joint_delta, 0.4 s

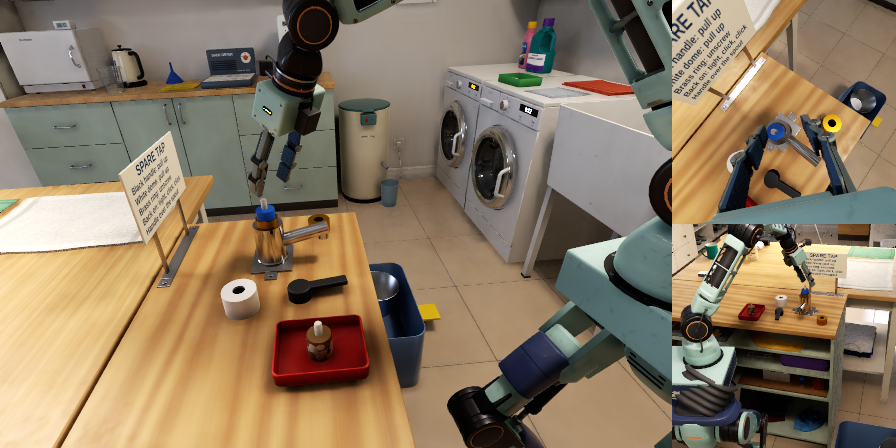R joints 70 32 53 93 -49 50 -130, 525 -368 954, 26 -35 -90, -77 -64 2, 60. Torso joints 241. Base. Camera 563 258 1206, -21 -84 -50, -96 27 -4

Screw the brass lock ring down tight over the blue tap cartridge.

R587588540359599681225518 B500500500
